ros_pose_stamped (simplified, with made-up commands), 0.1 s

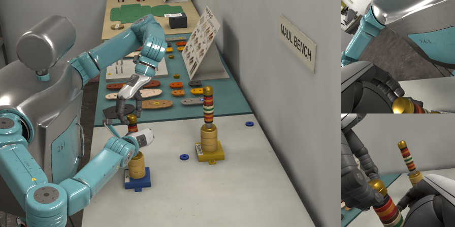R 380 35 169, -54 74 -41, 81 59 0, 15, tips 15 26 124, 15 67 125, 6 45 63. L 375 39 235, 1 0 -100, 51 86 1, 38, tips 15 -21 125, 21 -73 126, 4 -74 125. Base. Camera 844 -1277 902, -23 87 -43, 97 23 -5
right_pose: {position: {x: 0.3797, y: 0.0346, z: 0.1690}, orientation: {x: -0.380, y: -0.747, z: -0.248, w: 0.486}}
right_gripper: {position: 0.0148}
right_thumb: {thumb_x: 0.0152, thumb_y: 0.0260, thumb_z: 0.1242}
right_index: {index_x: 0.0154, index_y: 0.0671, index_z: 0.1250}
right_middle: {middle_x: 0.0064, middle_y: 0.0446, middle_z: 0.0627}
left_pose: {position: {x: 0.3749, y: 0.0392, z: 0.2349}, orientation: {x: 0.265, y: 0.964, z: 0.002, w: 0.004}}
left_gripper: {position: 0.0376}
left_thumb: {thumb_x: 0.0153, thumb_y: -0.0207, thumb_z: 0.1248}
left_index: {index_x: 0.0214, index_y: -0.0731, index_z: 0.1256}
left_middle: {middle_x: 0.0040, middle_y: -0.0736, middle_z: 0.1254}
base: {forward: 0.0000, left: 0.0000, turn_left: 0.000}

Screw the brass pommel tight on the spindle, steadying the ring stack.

right_pose: {position: {x: 0.3798, y: 0.0346, z: 0.1689}, orientation: {x: -0.380, y: -0.747, z: -0.248, w: 0.486}}
right_gripper: {position: 0.0001}
right_thumb: {thumb_x: 0.0164, thumb_y: 0.0428, thumb_z: 0.1195}
right_index: {index_x: 0.0176, index_y: 0.0513, index_z: 0.1202}
right_middle: {middle_x: 0.0064, middle_y: 0.0447, middle_z: 0.0627}
left_pose: {position: {x: 0.3749, y: 0.0381, z: 0.2349}, orientation: {x: 0.037, y: 0.999, z: -0.002, w: 0.001}}
left_gripper: {position: 0.0378}
left_thumb: {thumb_x: 0.0152, thumb_y: -0.0209, thumb_z: 0.1248}
left_index: {index_x: 0.0215, index_y: -0.0731, index_z: 0.1256}
left_middle: {middle_x: 0.0040, middle_y: -0.0737, middle_z: 0.1248}
